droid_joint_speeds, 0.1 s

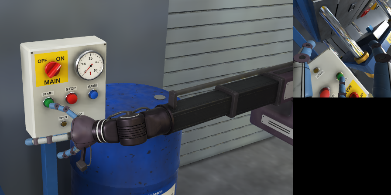R joints -95 192 214 -71 -58 62, 168 990 1163, 76 59 -27, 1 40 91, 142, tips 0 -82 147, 71 41 147, -71 41 147. Torso joints 750. Camera -780 1325 1698, 76 -52 -39, -54 -84 5

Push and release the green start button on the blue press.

[0.00, 0.018, 0.019, -0.04, -0.15, 0.06, 0.00, 0.000, 0.000, 0.000, 0.000, 0.000, 0.000, 0.000, 0.000, 0.000, 0.000]
